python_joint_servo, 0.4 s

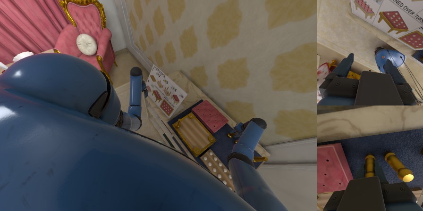R joints 13 30 55 0 -85 5, 592 -332 86, 0 0 -100, -30 -95 0, 28. L joints 34 12 102 0 -114 -34, 427 448 200, 0 0 -100, 0 -100 0, 94. Torso joints 803. Base. Camera 84 37 916, 40 28 -87, 57 -82 0
right.servo_j([0.224, 0.523, 0.954, 0.000, -1.481, 0.086])
right.gripper.move(0.028)
left.servo_j([0.590, 0.212, 1.785, 0.000, -1.995, -0.588])
left.gripper.move(0.094)
torso.move(0.803)
base.move(0.000, 0.000, 0.000)

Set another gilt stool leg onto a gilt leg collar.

right.servo_j([0.177, 0.475, 1.225, 0.000, -1.700, -0.155])
right.gripper.move(0.000)
left.servo_j([0.591, 0.213, 1.784, 0.000, -1.994, -0.589])
